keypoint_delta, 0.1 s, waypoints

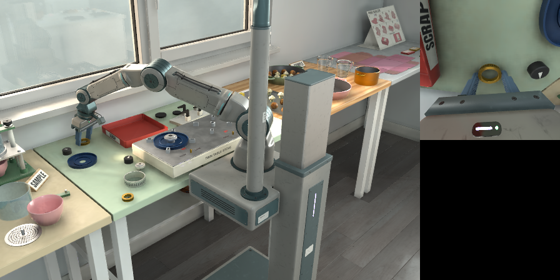R -551 779 1598, -25 96 13, -45 0 -89, 52. Base. Camera 795, -1 44 90, 100 1 0

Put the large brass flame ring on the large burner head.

R505484498497500488507501511 B500500500
